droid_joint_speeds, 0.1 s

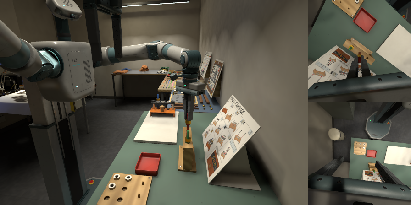R joints 135 58 -101 110 -58 108 -125, 463 -348 512, 0 0 -100, 0 100 0, 128. L joints 96 -2 -102 59 102 -83 107, 696 -87 221, 0 0 -100, -73 68 0, 11. Torso joints 761. Base. Camera 698 -831 528, -20 93 -30, 98 20 -3

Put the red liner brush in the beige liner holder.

[0.00, 0.00, 0.00, 0.00, 0.00, 0.00, 0.00, 0.00, -0.06, 0.00, -0.03, 0.02, -0.04, 0.06, 0.01, 1.00, -0.001, 0.000, 0.000, 0.00]
